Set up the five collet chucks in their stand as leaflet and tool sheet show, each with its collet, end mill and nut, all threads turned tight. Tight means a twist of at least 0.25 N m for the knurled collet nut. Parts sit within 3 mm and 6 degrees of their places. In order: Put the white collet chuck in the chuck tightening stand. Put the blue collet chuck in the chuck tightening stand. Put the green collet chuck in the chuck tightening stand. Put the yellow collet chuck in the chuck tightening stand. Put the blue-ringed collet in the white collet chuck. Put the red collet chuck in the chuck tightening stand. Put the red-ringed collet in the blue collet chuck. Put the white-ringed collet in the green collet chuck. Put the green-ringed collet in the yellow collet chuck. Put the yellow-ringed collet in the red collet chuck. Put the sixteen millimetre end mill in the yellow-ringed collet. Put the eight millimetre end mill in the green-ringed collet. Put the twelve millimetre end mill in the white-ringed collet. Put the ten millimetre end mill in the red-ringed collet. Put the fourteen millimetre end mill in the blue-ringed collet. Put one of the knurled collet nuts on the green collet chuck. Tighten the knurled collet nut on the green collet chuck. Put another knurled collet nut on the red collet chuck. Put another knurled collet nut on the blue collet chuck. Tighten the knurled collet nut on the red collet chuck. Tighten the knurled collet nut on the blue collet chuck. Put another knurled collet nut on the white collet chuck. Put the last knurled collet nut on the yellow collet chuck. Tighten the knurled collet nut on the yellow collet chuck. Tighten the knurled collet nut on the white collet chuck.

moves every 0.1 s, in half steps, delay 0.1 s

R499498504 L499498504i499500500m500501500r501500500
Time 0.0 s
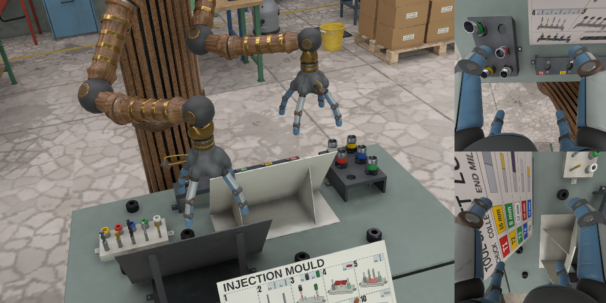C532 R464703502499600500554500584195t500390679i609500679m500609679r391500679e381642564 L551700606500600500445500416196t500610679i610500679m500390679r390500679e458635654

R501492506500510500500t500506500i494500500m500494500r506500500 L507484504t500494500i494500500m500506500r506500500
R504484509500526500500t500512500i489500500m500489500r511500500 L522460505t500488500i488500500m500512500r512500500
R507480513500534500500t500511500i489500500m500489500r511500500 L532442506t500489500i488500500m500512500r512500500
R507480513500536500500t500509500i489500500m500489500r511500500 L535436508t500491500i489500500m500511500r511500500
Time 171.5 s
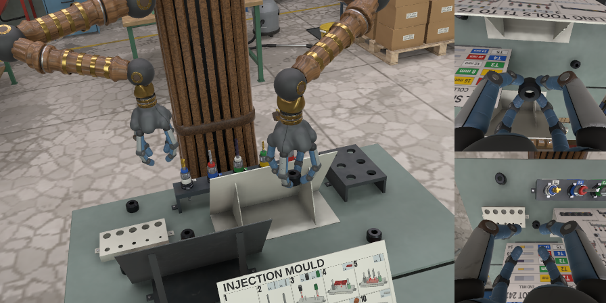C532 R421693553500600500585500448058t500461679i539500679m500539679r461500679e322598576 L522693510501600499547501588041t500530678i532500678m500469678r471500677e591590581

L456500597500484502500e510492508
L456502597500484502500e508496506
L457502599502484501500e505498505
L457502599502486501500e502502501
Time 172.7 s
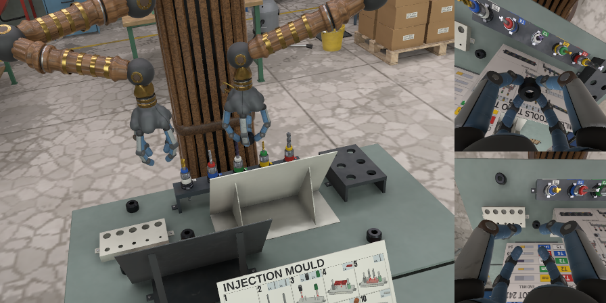C532 R421693553500600500585500448058t500461679i539500679m500539679r461500679e322598576 L493695573500600499513501599041t500530678i532500678m500469678r471500677e591588581

L459508591500486500500e461530475
L464514581500488500500e461534477
L477518557502492501500t500485492m500521489
L487520532502496501500
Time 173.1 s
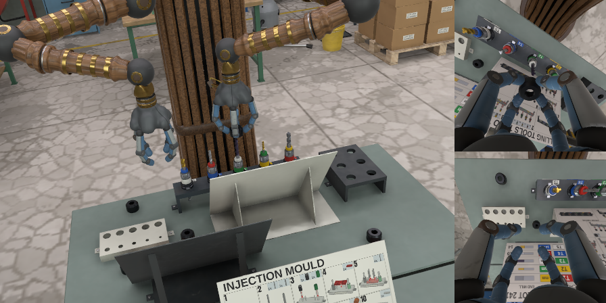C532 R421693553500600500585500448058t500461679i539500679m500539679r461500679e322598576 L484697591500600499503501600041t500530678i531501677m502469678r470500677e582595575

L496516516
L500508508t500484492i479499490m498522489r518501492
hold
Lm498523488r519501491
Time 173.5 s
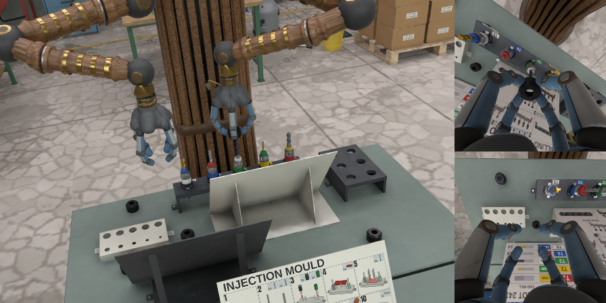C532 R421694553500600500585500448058t500461679i539500679m500539679r461500679e322598576 L483701594500600500501500600041t500529678i531501677m501469678r470500677e580599574

L501498504
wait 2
Li481499491m499522489r518500491
L503512503t500485493i482499492m499521490r517500492
L505536503
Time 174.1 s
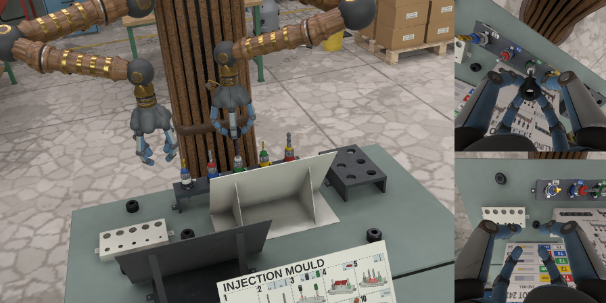C532 R421694553500600500585500448058t500461679i539500679m500539679r461500679e322598576 L483701594500600500501500600041t500529678i531500677m500469678r470501677e580599574

L505548505e497530503
L503548503t500486493i483499492m499520490r516500492e494528501
L500546502e492530502
L503548503i484500492m498519490e495532503
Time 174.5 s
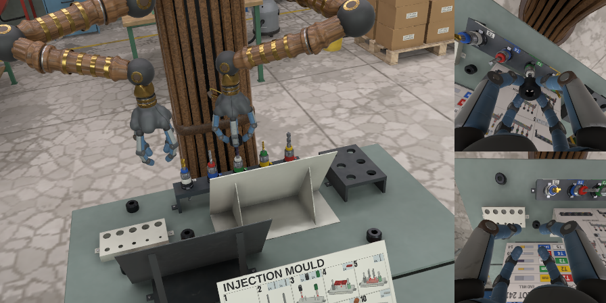C532 R421693553500600500585500448058t500461679i539500679m500539679r461500679e322598576 L483710594500600500501500600041t500529678i531500677m500469678r470501677e579605574

L503550503r516500493e493532504
L503550503
L501548504
L500546502
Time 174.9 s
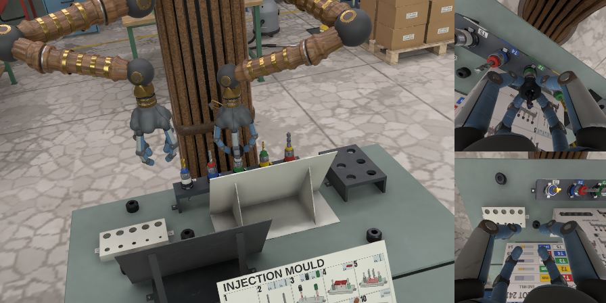C532 R421693553500600500585500448058t500461679i539500679m500539679r461500679e322598576 L483722594500600500501500600041t500529678i530500677m499469678r469501678e578613575

L502534501
L503516503t500487494i485500494m499519491
L502504501498524500500e487480489
L502504501498568500500
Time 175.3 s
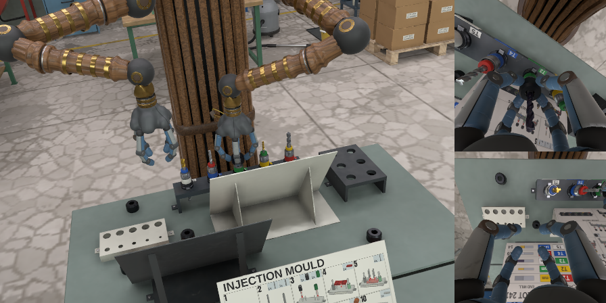C532 R421693553500600500585500448058t500461679i539500679m500539679r461500679e322598576 L483729594500600500502500600041t500529678i530500677m499469678r469501677e578618576

L502504501500598500500e452426463
L502504501500608498500
L502504501500610498500i485501493m500519491r516498493e440428467
L500504502500610500500e435424471
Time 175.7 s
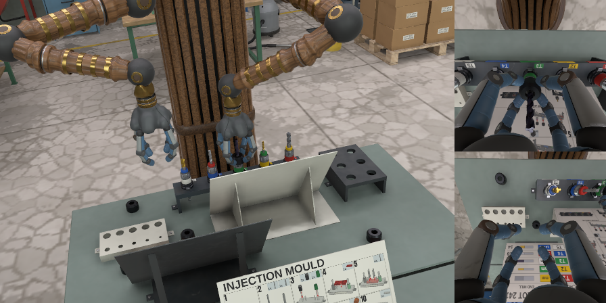C532 R421694553500600500585500448058t500461679i539500679m500539679r461500679e322598576 L483729594500600500561500579041t500529678i530500677m499469678r469502677e568604569

L500504502500610500500
L500504502500610500500e427430479
L500504502502610500500
L500504502502610500500i486501494r516497492e417434488
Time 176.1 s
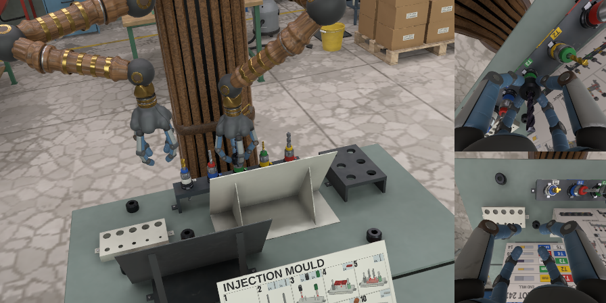C532 R421694553500600500585500448058t500461679i539500679m500539679r461500679e322598576 L484729594500600499600500509041t500529678i530500677m499469678r469501677e554588564

L499504502500608500500
L499504504500602500500e431460496
L501502504500598500500e461478499
L501502504500596500500e484494500
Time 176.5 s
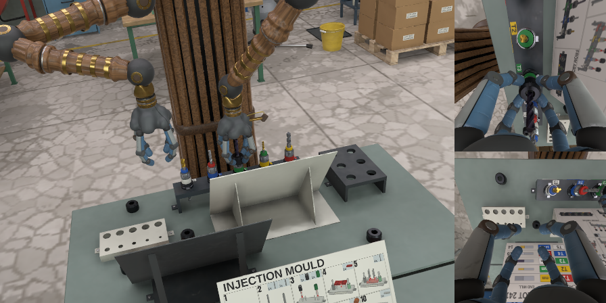C532 R421694553500600500585500448058t500461679i539500679m500539679r461500679e322598576 L484729594500600500576500435041t500530678i530500677m499469677r469501677e538576562

L501504504500596500500e494502500
L501504504500596500500e500508500
L500504506500594500500e502510500
L501504506500594500500e500508500
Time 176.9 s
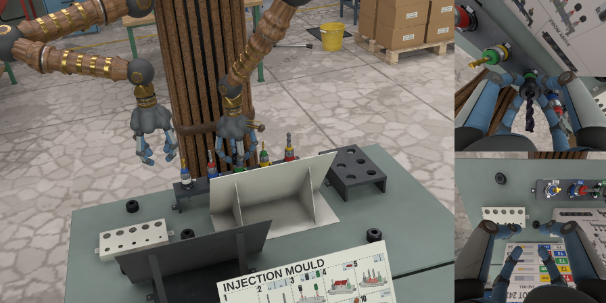C532 R421694553500600500585500448058t500461679i539500679m500539679r461500679e322598576 L484729594500600500513500401041t500530678i530500677m499469677r469501677e536575562

L501504506500596500500e496502499
L501504506500596500500e496502499
L501504506500596500500e502506500
L501504506500596500500t499486493i486501494r516497493e502506500
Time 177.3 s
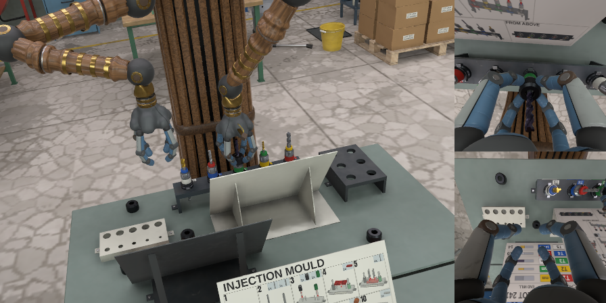C532 R421693553500600500585500448058t500461679i539500679m500539679r461500679e322598576 L483729594500600500445500417041t500530678i530500677m499469677r469501677e536575562

L501504506500596500500e500508500
L503504505500594498500e500504498
L503502505500594498500e502506500
L503504503500596500500e500504500
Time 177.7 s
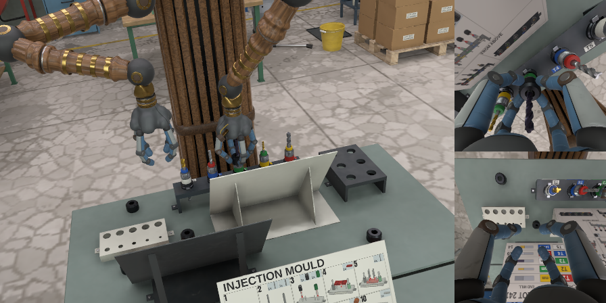C532 R421693553500600500585500448058t500461679i539500679m500539679r461500679e322598576 L483729594500600499404500474041t500529678i530500677m500469678r469501677e536575562

L503504503502578500500t499492497i492501497m499511496r509499497e500504500
L503504503500538500500t500499500i499500500m500501500r501500500
L503504503500510500500t500501500i501500500m500499500r499500500
Lt500502500i501500500m500499500r499500500
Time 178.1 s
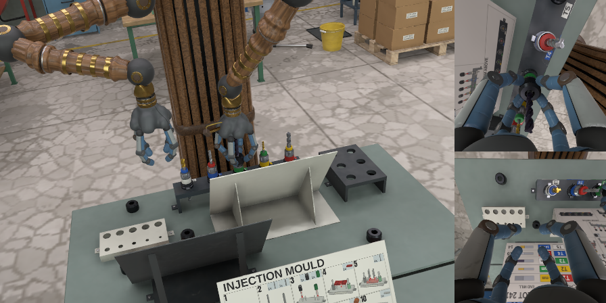C532 R421693553500600500585500448058t500461679i539500679m500539679r461500679e322598576 L483729594500600500403500526042t500530678i531500678m500468678r469501677e537575562

L502502501500480500500t500502500i502500500m500498500r498500500
L502500501500436500500t500502500i502500500m500498500r498500500
L502498501500404500500t500504500i504500500m500496500r496500500
L503500503500392500500t500503499i502500499r496500499
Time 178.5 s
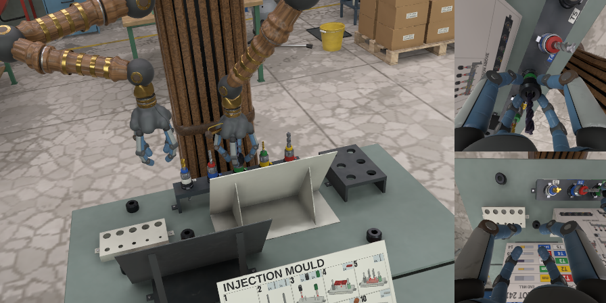C532 R421694553500600500585500448058t500461679i539500679m500539679r461500679e322598576 L483729594500600500400500505048t500533679i533500678m500466678r466501678e542579562

L501500504498392500500t500504500i502500500m500498500r497500500
L501500504498392500500i502500501m500499500r498500501
L501500504498392500500i503500501m500499500
L500500502498392500500t500501500e562566524
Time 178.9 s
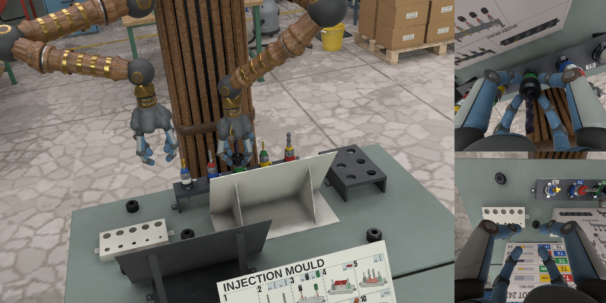C532 R421693553500600500585500448058t500461679i539500679m500539679r461500679e322598576 L484729594500600500429500430055t500537678i536500678m500463678r463501677e559594565

L500500502498392500500m500499501r499499501
L500500502498392500500
L503500503500392502500
L503500503500392502500
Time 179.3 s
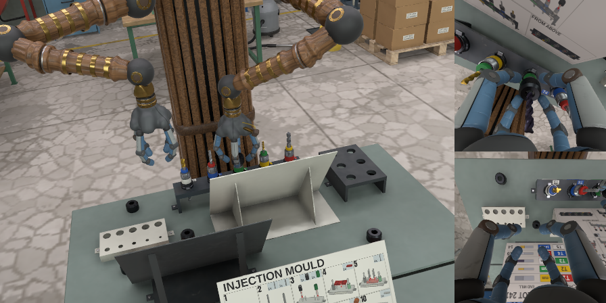C532 R421693553500600500585500448058t500461679i539500679m500539679r461500679e322598576 L483729594500600500504500400057t500538678i538500678m500462679r461500679e572610572

L503500503498392500500e537576542
L500500502498392499500
L499500502500392500500
L500502502500392500500
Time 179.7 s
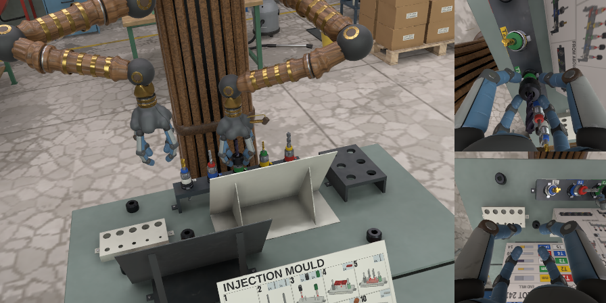C532 R421693553500600500585500448058t500461679i539500679m500539679r461500679e322598576 L484729594500600500576500435057t500538678i538500678m500462679r461500679e582627582

L503502503498392500500
L501500504498392500500e513578561
L501500504500392500500
L500500502500392500500
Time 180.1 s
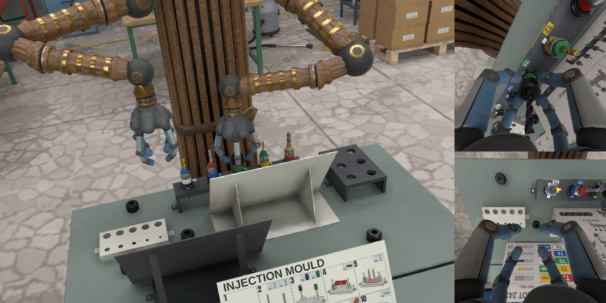C532 R421693553500600500585500448058t500461679i539500679m500539679r461500679e322598576 L483729594500600500599500512057t500538678i538500678m500462679r461500679e587646595

L501500504498392500500
L501500504498392499500
L501500504500392498500e478578571
L501500504500392500500
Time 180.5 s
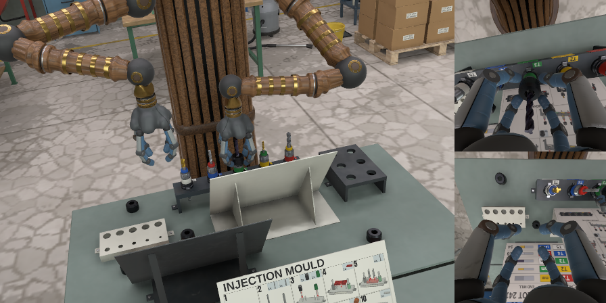C532 R421693553500600500585500448058t500461679i539500679m500539679r461500679e322598576 L483729594500600500558500582057t500538678i538500678m500462679r461500679e586665612

L500500502498392500500
L502500501498392499500
L503500503500394498500
L501500504500394498500
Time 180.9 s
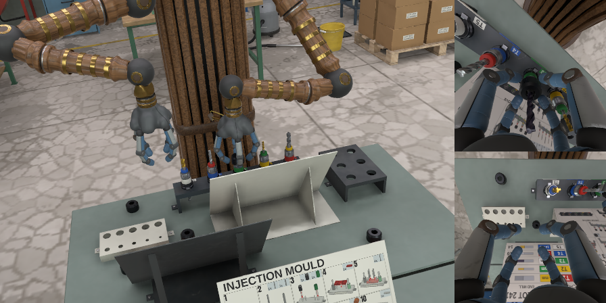C532 R421693553500600500585500448058t500461679i539500679m500539679r461500679e322598576 L483729594499600500479500598057t500538678i538500678m500462679r461500679e579681630

L501500504498412499500t500496501i496500501m500506500r505500500e454542557
L501500504498454499500e485512516
Lt500496500i496500500m500506499r506500499e507492488
Lt500495500i494500500m500504500r506500500e513486478
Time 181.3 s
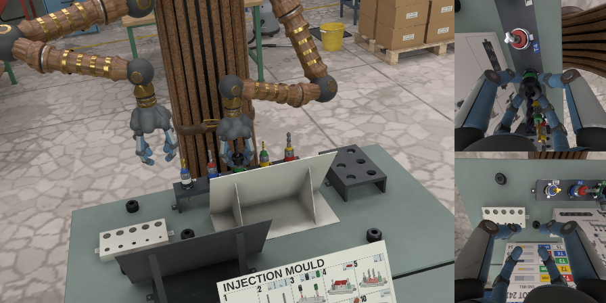C532 R421693553500600500585500448058t500461679i539500679m500539679r461500679e322598576 L483729594500600500427500568050t500535679i536500679m500465679r464500679e570690642

L502500501500524500500t500496498i494500498m500505498r505500498
L500498502500566500500t500491496i488500495m500511495r511500495e538458439
L500498502500598500500t500487493i482500491m500518491r517500491
L500498502500610500500t500486494i481501491m501519491r518500491
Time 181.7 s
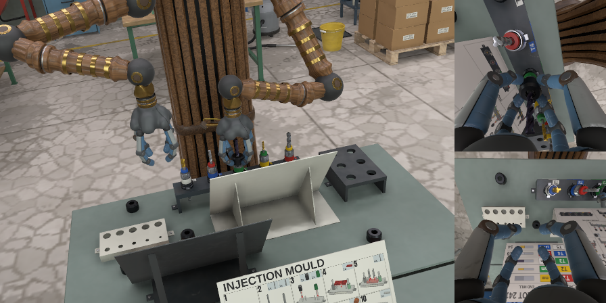C532 R421694553500600500585500448058t500461679i539500679m500539679r461500679e322598576 L483730594501600500443501582044t500533679i532500679m499469678r469500678e576685634

L502496501500612502500
L502496501502610501500e536418411
L501496504502610500500t500487494i482501491
L501496504500612500500m500518491
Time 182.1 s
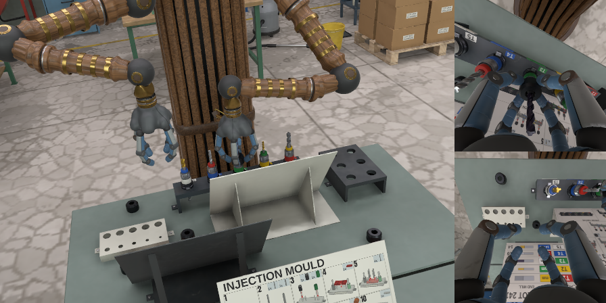C532 R421694553500600500585500448058t500461679i539500679m500539679r461500679e322598576 L483730594500600500521500598042t500532678i531500678m500470678r470499677e584669615

L503496503500590502500
L503496503502546501500
hold
L503496503500502500500
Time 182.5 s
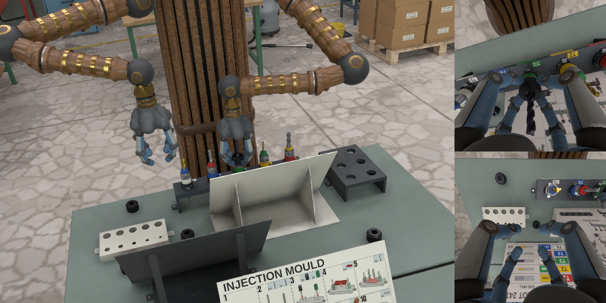C532 R421694553500600500585500448058t500461679i539500679m500539679r461500679e322598576 L483730594500600500574500568042t500532678i531500678m500470678r470499677e587656603

hold
L502496501500522500500
L502496501500566500500e499442453
L501496504500598500500
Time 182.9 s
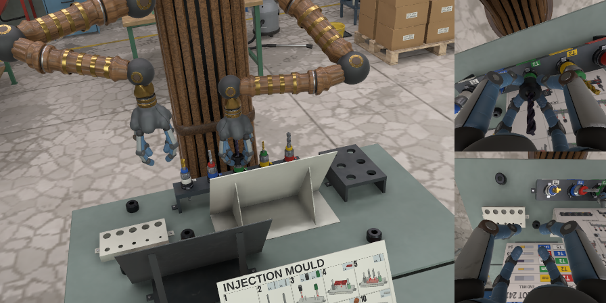C532 R421693553500600500585500448058t500461679i539500679m500539679r461500679e322598576 L483730594500600500578500562042t500532678i531500678m500470678r470499677e587654602

L503496503500608500500
L503496503500610500500
L503496503500612500500r517502492e476408436
L502496501500612498500
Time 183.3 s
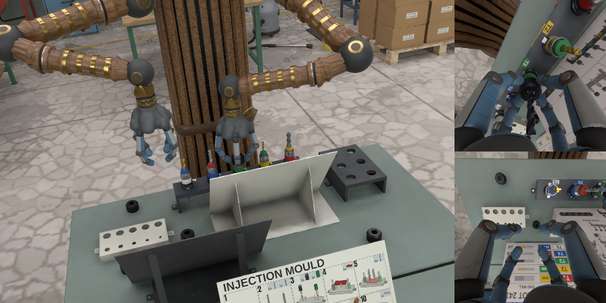C532 R421694553500600500585500448058t500461679i539500679m500539679r461500679e322598576 L483730594500600499600500491042t500532678i531500678m500470678r470499677e585637588

L502496501500610498500
L502496501502610500500
L502496501502610500500
L502496501500610500500e448414457
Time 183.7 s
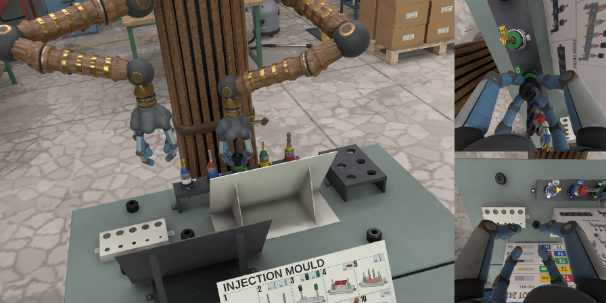C532 R421694553500600500585500448058t500461679i539500679m500539679r461500679e322598576 L483730594500600500560500420042t500532678i531500678m499470678r470500678e577619576

L502496501500612500500
L502496501500612500500
L502496501500610500500i482502492r517501492
L502496501500610500500
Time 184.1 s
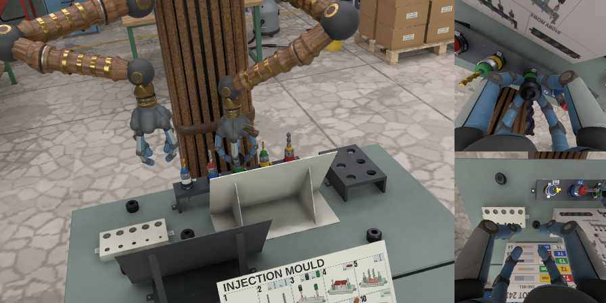C532 R421694553500600500585500448058t500461679i539500679m500539679r461500679e322598576 L483730594500600500481500402042t500532678i531500678m499470678r470500678e566602568

L500496500500610500500e426422477
L500496500500610500500
L500496502500610500500
L500496502498608500500
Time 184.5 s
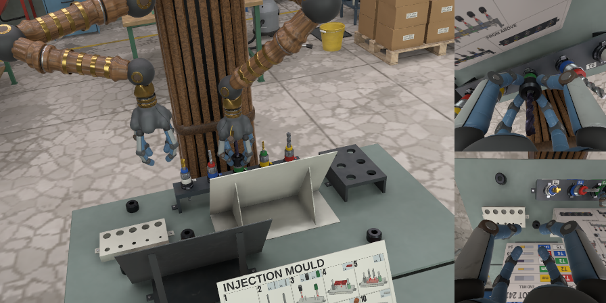C532 R421693553500600500585500448058t500461679i539500679m500539679r461500679e322598576 L483730594500600500415500447042t500532678i531500678m500470678r470500678e551587563

L500496502498602500500
L500496502500590500500t500491496i487502494m500512495r512500495e452464499
L499496502500552500500t500497499i496501499m500504499r504500499e488490501
L500496502500516500500t500501500i501500500m500499500r499500500
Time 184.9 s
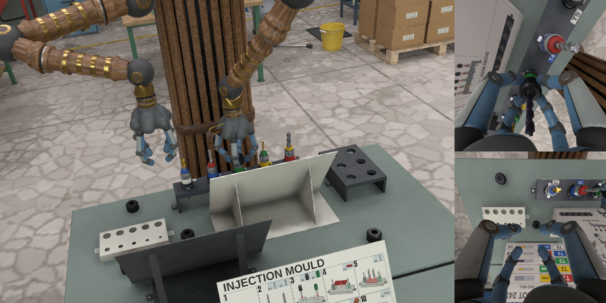C532 R421694553500600500585500448058t500461679i539500679m500539679r461500679e322598576 L484730594500600500402500519042t500532678i531500678m500470678r470500678e537576562

L500496502500504500500t500502500i501500500r499500500
L499498502500492500500i502500499m500499499r498500499
L499498502500450500500t500502499i502500499m500498499r498500499
L501498504500410500500t500504500i504500500m500497500r496501500
